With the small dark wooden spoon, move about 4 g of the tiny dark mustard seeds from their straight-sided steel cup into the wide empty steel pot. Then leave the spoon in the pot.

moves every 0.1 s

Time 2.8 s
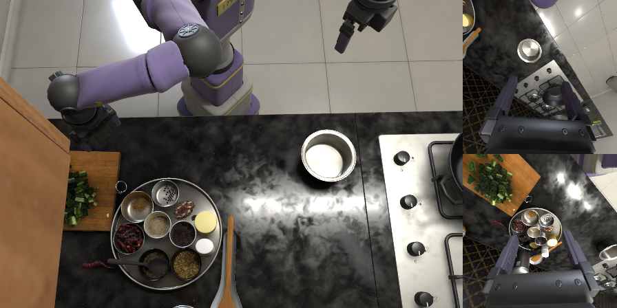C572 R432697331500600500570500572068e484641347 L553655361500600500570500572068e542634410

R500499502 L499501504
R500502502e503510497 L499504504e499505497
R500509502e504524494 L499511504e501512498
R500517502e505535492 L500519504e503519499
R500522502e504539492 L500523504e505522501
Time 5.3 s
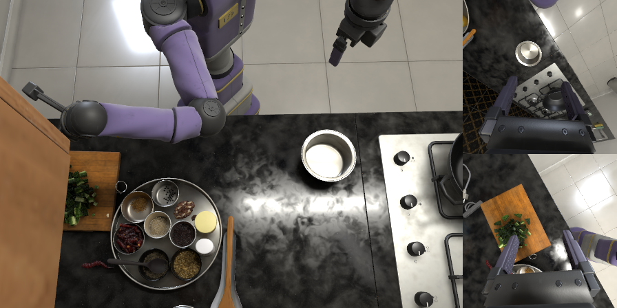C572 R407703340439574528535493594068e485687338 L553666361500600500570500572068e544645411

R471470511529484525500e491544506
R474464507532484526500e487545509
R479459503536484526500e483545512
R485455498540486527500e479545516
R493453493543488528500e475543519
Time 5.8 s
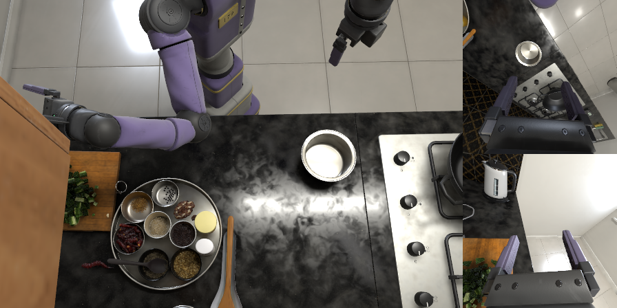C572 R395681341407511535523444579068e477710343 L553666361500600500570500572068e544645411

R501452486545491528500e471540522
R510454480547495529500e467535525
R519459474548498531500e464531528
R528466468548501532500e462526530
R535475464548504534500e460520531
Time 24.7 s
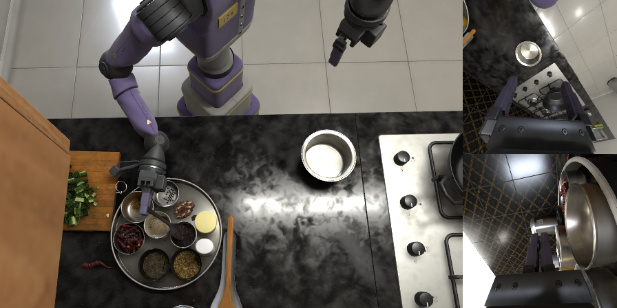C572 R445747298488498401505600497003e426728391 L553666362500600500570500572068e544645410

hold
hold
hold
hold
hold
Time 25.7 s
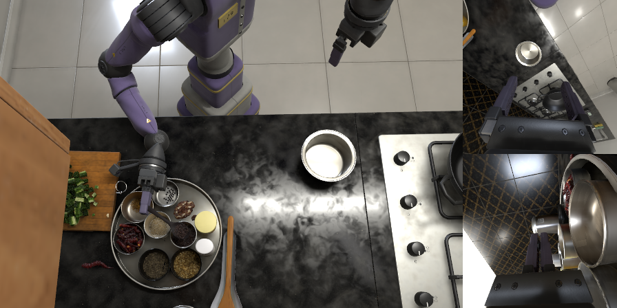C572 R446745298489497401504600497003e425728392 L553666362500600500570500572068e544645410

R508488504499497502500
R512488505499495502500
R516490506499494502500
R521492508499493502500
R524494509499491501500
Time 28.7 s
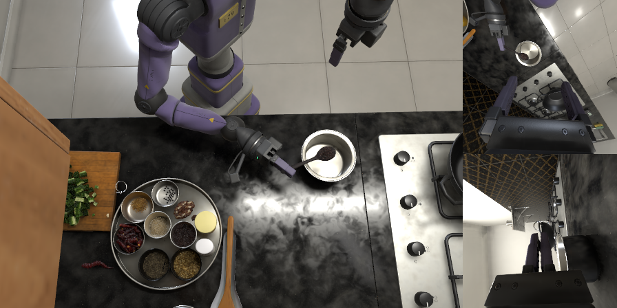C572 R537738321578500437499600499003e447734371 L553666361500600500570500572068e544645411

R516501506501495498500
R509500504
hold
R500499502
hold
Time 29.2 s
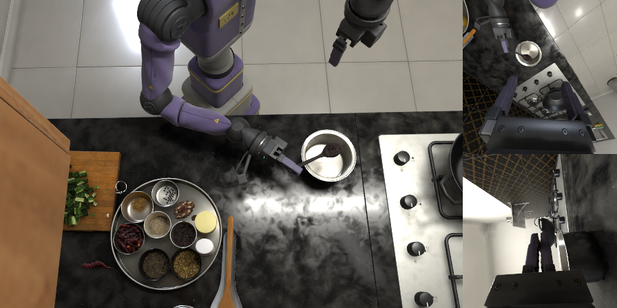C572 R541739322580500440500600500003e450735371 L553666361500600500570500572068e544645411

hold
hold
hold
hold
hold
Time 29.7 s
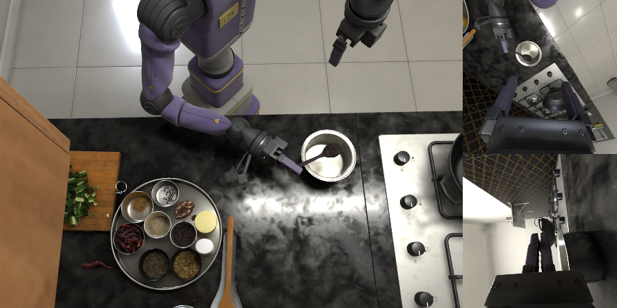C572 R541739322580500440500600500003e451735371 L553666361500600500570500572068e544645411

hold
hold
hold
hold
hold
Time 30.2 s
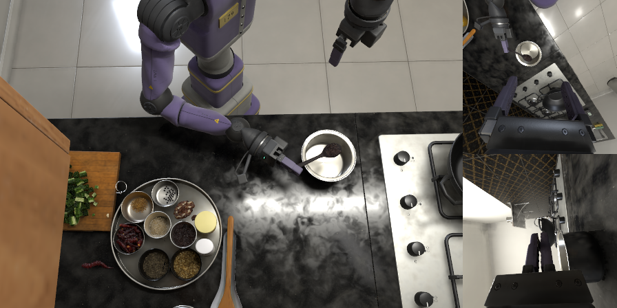C572 R541739322580500440500600500003e451735371 L553666361500600500570500572068e544645411

hold
hold
hold
hold
hold
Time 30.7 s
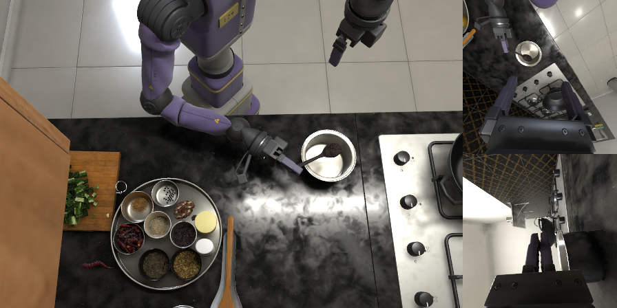C572 R541739322580500440500600500003e451735371 L553666361500600500570500572068e544645411

hold
hold
hold
hold
hold
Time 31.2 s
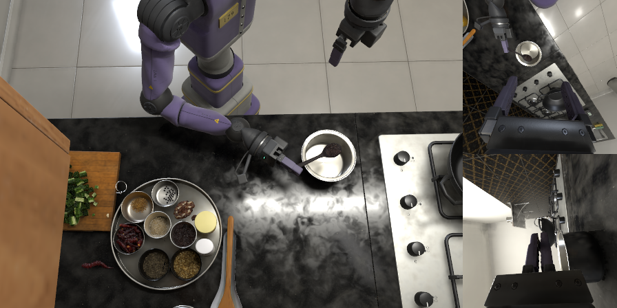C572 R541739322580500440500600500003e451735371 L553666361500600500570500572068e544645411

hold
hold
hold
hold
hold
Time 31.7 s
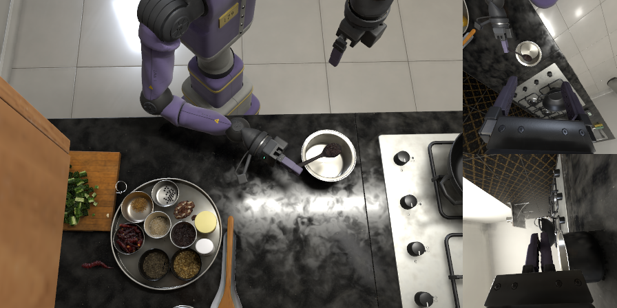C572 R541739322580500440500600500003e451735371 L553666361500600500570500572068e544645411

hold
hold
hold
hold
hold
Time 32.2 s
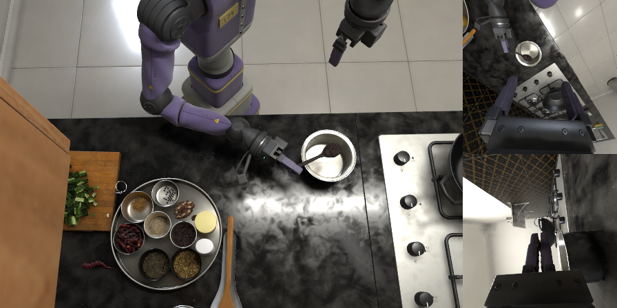C572 R541739322580500440500600500003e451735371 L553666361500600500570500572068e544645411

hold
hold
hold
hold
hold
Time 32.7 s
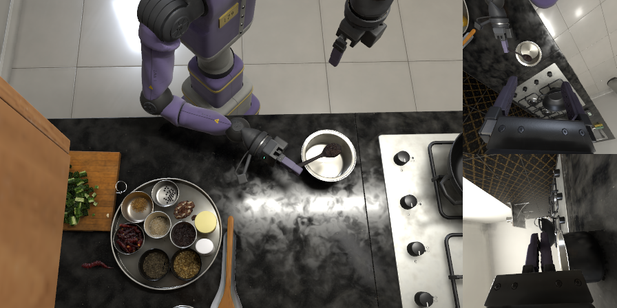C572 R541739322580500440500600500003e451735371 L553666361500600500570500572068e544645411

hold
hold
hold
hold
hold
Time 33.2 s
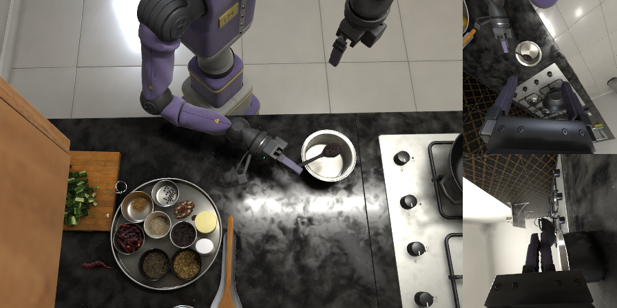C572 R541739322580500440500600500003e451735371 L553666361500600500570500572068e544645411

hold
hold
hold
hold
hold
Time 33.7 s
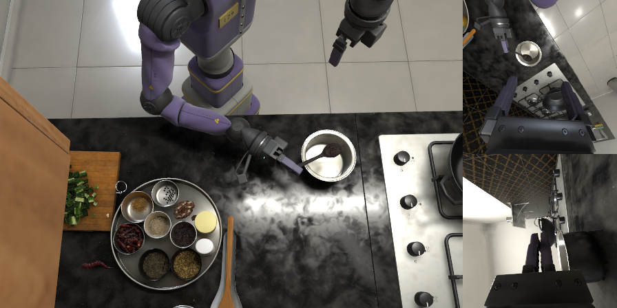C572 R541739322580500440500600500003e451735371 L553666361500600500570500572068e544645411

hold
R500502502499500504500
R500506502498500509500
R500508502498500513500
R500509502497500516500
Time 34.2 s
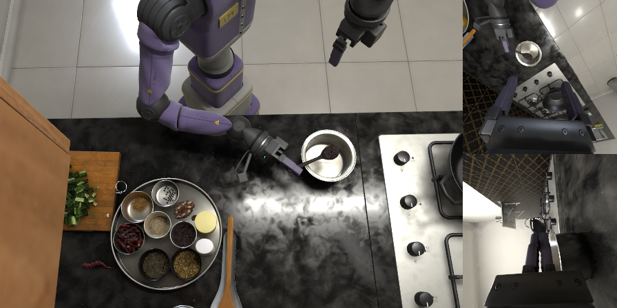C572 R541742322579510440485599497003e449732365 L553666361500600500570500572068e544645411

R501509502496500518500
R502506502496501518500
R502502503497501518500
R501498503498502519500
R500496503498503519500
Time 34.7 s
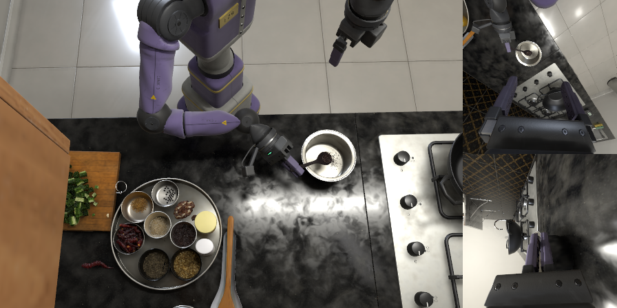C572 R542744322570533436452587492003e452725355 L553666361500600500570500572068e544645411

R500494503498504518500
R501493503498504518500
R502493503498505518500
R501493502499506518500
R501493502499505516500
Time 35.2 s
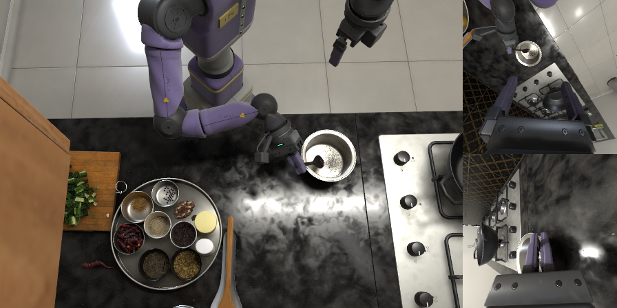C572 R542741323549552430425566496003e462722350 L553666361500600500570500572068e544645411

R501496502499503510500
hold
hold
hold
hold
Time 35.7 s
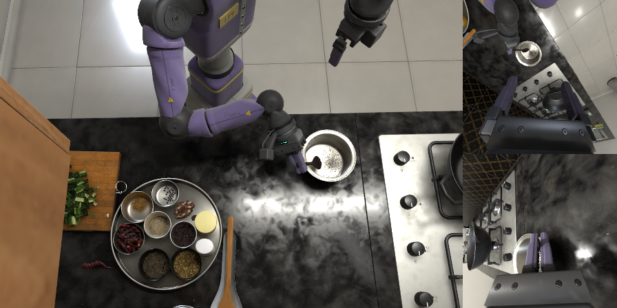C572 R542740323545554429421561497003e466722350 L553666361500600500570500572068e544645411

hold
hold
hold
hold
hold
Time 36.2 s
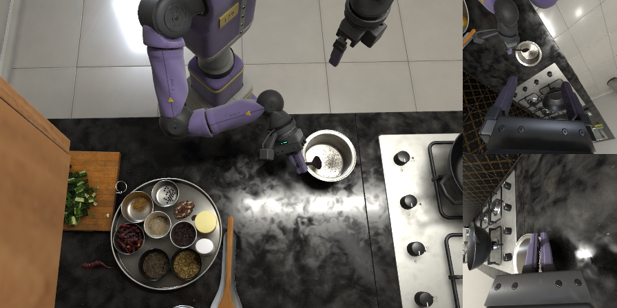C572 R543740323545554429421561497003e466722350 L553666361500600500570500572068e544645411

hold
hold
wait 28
R502501502497496496500
R505503503495492491500
R505504504494490489500
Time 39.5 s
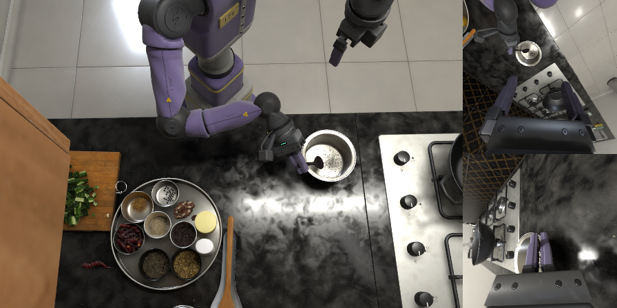C572 R544741323552548430425566490003e463722350 L553666361500600500570500572068e544645411

R505505504494490490500
R505506504495491490500
R505507504496492490500
R503506503497494493500
R501505502498497496500
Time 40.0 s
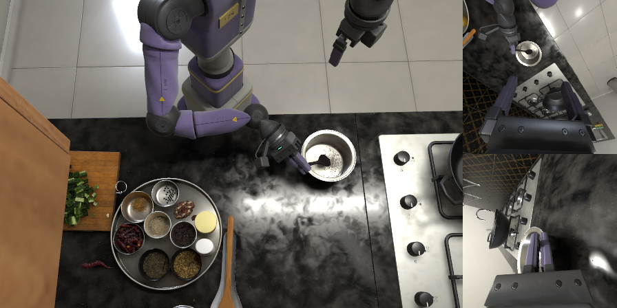C572 R546745324570531436441576473003e457724353 L553666361500600500570500572068e544645411

R500503502499499498500
hold
hold
hold
hold
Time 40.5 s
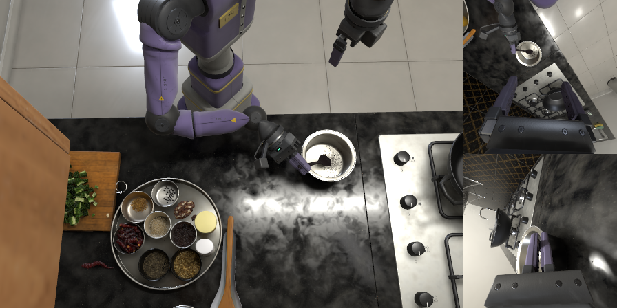C572 R547746324571530436443577472003e457725353 L553666361500600500570500572068e544645411

hold
R500499501500500500527
hold
hold
hold
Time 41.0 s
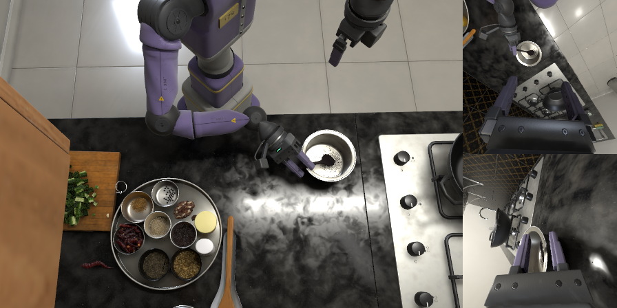C572 R547746324571530436443577472030e457725353 L553666361500600500570500572068e544645411

R499499502
R494496506
R488493511500500501500
R480487515
R474482516
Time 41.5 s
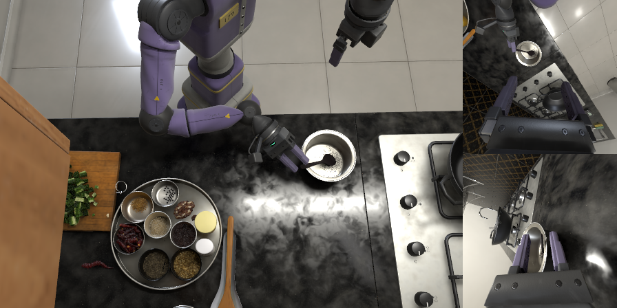C572 R541743328571531436442577472030e452724353 L553666361500600500570500572068e544645411

R472478513
R474475508
R479478504
R486483501
R493489501
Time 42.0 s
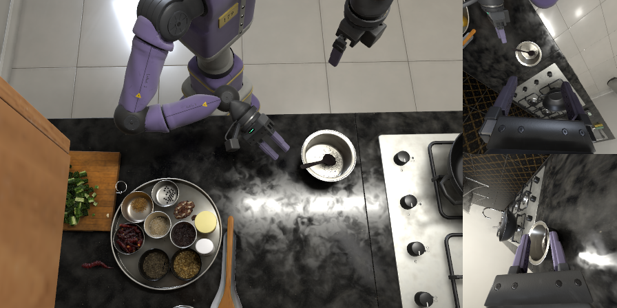C572 R529732332571531437442577472030e441716350 L553666361500600500570500572068e544645411

R497495501
hold
hold
hold
hold
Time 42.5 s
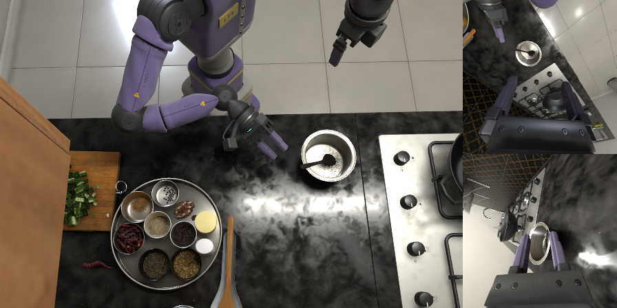C572 R528731331571531436442577472030e440715350 L553666361500600500570500572068e544645411

hold
hold
hold
hold
hold
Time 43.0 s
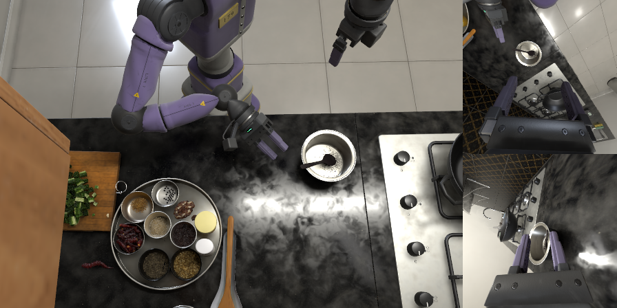C572 R528731331571531436442577472030e440715350 L553666361500600500570500572068e544645411

hold
hold
hold
hold
hold
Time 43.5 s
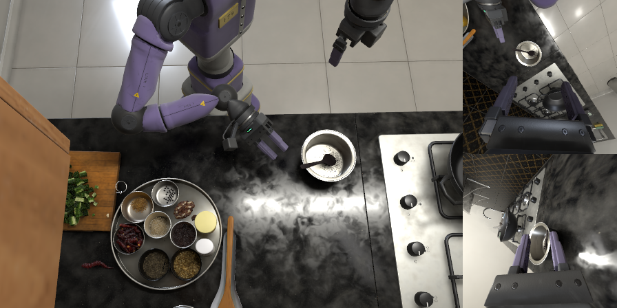C572 R528731331571531436442577472030e440715350 L553666361500600500570500572068e544645411

hold
hold
hold
hold
hold
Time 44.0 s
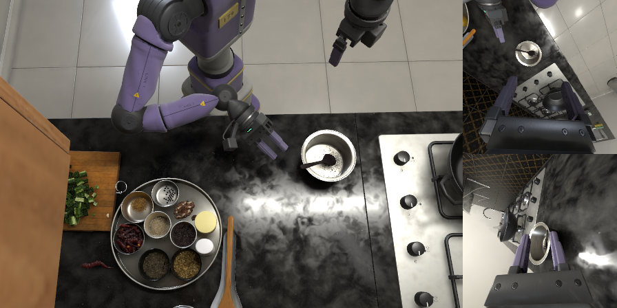C572 R528731331571531436442577472030e440715350 L553666361500600500570500572068e544645411

hold
hold
hold
hold
hold
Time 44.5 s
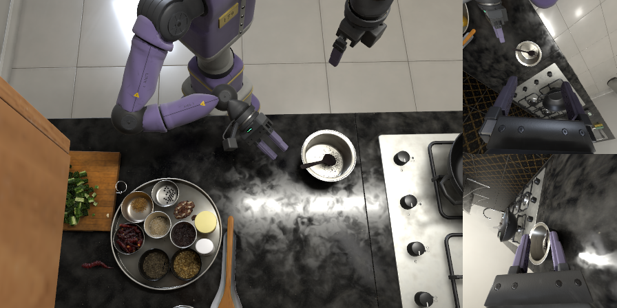C572 R528731331571531436442577472030e440715350 L553666361500600500570500572068e544645411

hold
hold
hold
hold
hold
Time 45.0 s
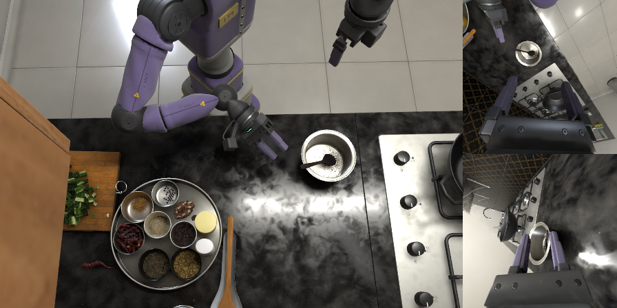C572 R528731331571531436442577472030e440715350 L553666361500600500570500572068e544645411

done
